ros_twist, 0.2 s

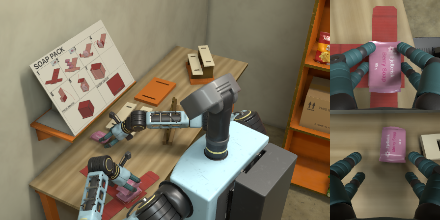R 682 -139 851, 70 15 -70, 20 -98 0, 69, tips 19 -43 131, 19 42 131, -19 43 131, -19 -42 131. L 416 2 871, -2 -58 -81, -100 4 0, 30, tips 19 25 130, 19 -21 129, -19 -33 131, -19 33 131. Base. Camera -372 733 2021, 51 -61 -60, -77 -64 -1

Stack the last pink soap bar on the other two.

right_twist: {linear: {x: 0.065, y: -0.038, z: -0.014}, angular: {x: 0.02, y: -0.13, z: -0.31}}
right_gripper: {position: 0.069}
right_thumb: {thumb_x: 0.000, thumb_y: 0.000, thumb_z: 0.000}
right_index: {index_x: 0.000, index_y: 0.000, index_z: 0.000}
right_middle: {middle_x: 0.000, middle_y: 0.000, middle_z: 0.000}
right_ring: {ring_x: 0.000, ring_y: 0.000, ring_z: 0.000}
left_twist: {linear: {x: 0.000, y: 0.000, z: 0.000}, angular: {x: 0.00, y: 0.00, z: 0.00}}
left_gripper: {position: 0.030}
left_thumb: {thumb_x: 0.000, thumb_y: 0.000, thumb_z: 0.000}
left_index: {index_x: 0.000, index_y: 0.000, index_z: 0.000}
left_middle: {middle_x: 0.000, middle_y: 0.000, middle_z: 0.000}
left_ring: {ring_x: 0.000, ring_y: 0.000, ring_z: 0.000}
cmd_vel: {linear: {x: 0.000, y: 0.000}, angular: {z: 0.00}}
